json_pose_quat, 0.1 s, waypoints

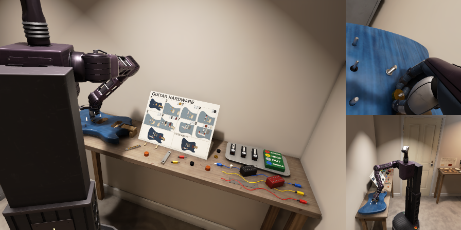R 469 -51 66, 1 1 -100, 95 32 1, 13, tips 11 24 105, 19 51 105, 6 49 105, -8 34 48, -18 34 44. Base. Camera -672 -279 657, 87 -21 -44, -20 -98 7
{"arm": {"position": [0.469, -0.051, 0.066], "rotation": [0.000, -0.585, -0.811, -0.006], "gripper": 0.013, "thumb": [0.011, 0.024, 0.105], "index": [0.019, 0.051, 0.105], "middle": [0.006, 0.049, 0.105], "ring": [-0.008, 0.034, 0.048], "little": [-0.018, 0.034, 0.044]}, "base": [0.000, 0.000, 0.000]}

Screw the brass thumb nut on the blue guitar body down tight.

{"arm": {"position": [0.469, -0.050, 0.066], "rotation": [0.004, -0.837, -0.547, 0.001], "gripper": 0.000, "thumb": [0.015, 0.038, 0.101], "index": [0.019, 0.048, 0.104], "middle": [0.005, 0.045, 0.103], "little": [-0.017, 0.033, 0.044]}, "base": [0.000, 0.001, 0.000]}
